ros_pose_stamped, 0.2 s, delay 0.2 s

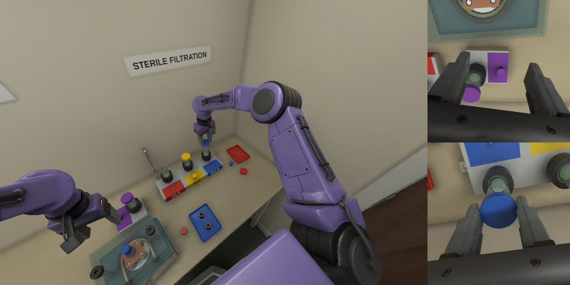R 619 -276 183, 0 0 -100, -11 99 0, 43. L 402 175 231, 0 0 -100, 5 100 0, 68. Base. Camera 121 -41 694, 63 -36 -69, -50 -87 0
right_pose: {position: {x: 0.6194, y: -0.2761, z: 0.1829}, orientation: {x: 0.053, y: -0.999, z: -0.001, w: 0.000}}
right_gripper: {position: 0.0429}
left_pose: {position: {x: 0.4022, y: 0.1751, z: 0.2309}, orientation: {x: 0.025, y: 1.000, z: 0.002, w: 0.000}}
left_gripper: {position: 0.0679}
base: {forward: 0.0000, left: 0.0000, turn_left: 0.000}

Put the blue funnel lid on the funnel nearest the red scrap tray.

right_pose: {position: {x: 0.6201, y: -0.2765, z: 0.1530}, orientation: {x: 0.053, y: -0.999, z: -0.001, w: -0.001}}
right_gripper: {position: 0.0382}
left_pose: {position: {x: 0.4026, y: 0.1751, z: 0.2308}, orientation: {x: 0.025, y: 1.000, z: 0.002, w: 0.000}}
